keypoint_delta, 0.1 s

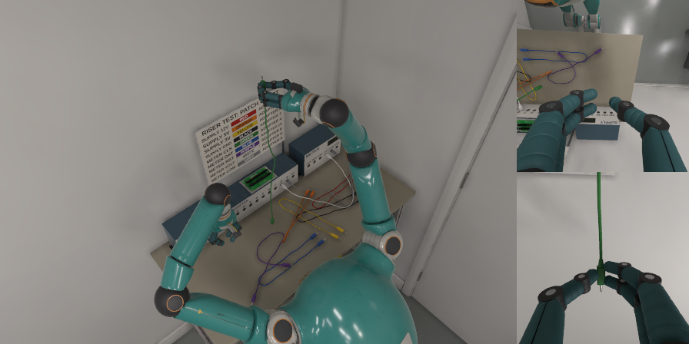R -31 666 934, -74 10 67, -67 -1 -74, 6, tips 0 -14 144, 12 9 145, -12 8 146. L -187 1083 709, -4 100 4, -79 -1 -62, 16, tips 0 18 146, 12 -16 146, -12 -16 146. Base. Camera 2305, -6 74 68, 100 8 0

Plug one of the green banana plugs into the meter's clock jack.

R524508507496504496503505504t500523489i500481490m500477487 L499500500t500500500i500500500m500500500 B500500500
